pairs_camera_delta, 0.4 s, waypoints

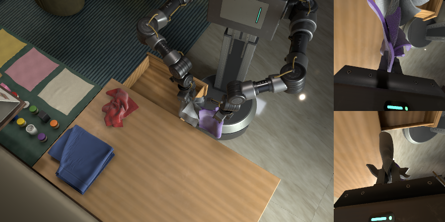R 116 -52 1664, 20 50 84, 46 -81 37, 11. L 261 32 1616, -11 33 94, 63 -71 32, 9. Base. Camera 2482, -3 -45 -89

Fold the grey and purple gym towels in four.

R: position x=+20 y=-19 z=+9 rotation rx=+0.5 ry=-0.4 rz=-1.2 grip=-5 | L: position x=+22 y=-22 z=+11 rotation rx=+0.4 ry=-0.2 rz=-0.7 grip=-4 | base forward=+28 left=+0 turn_left=-1.2
